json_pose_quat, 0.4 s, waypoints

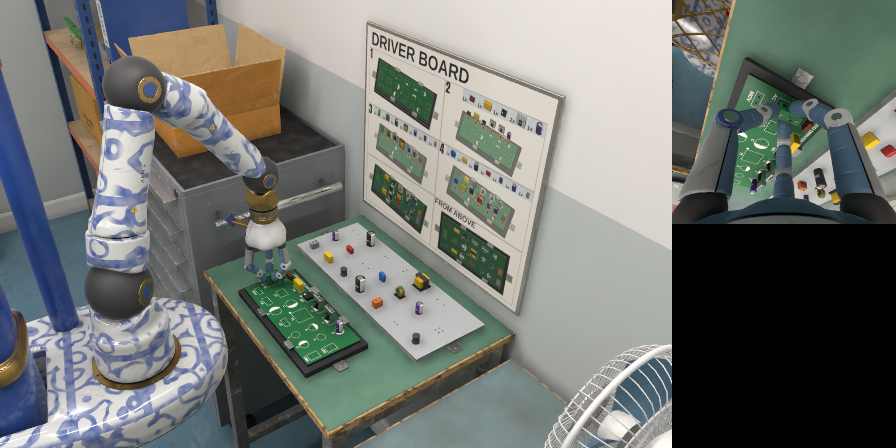R 366 160 40, 1 1 -100, 98 18 1, 14, tips 0 -15 146, 14 8 146, -12 7 146. Base. Camera 92 -901 879, 32 77 -55, 92 -38 -1
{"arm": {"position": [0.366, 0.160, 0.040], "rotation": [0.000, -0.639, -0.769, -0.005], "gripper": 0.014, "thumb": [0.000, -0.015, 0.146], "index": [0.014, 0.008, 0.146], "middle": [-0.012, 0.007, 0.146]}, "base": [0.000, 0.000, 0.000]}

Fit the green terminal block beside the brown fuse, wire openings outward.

{"arm": {"position": [0.365, 0.158, 0.032], "rotation": [0.000, -0.645, -0.764, -0.004], "gripper": 0.000, "thumb": [0.000, -0.012, 0.145], "index": [0.010, 0.007, 0.144], "middle": [-0.008, 0.005, 0.145]}}
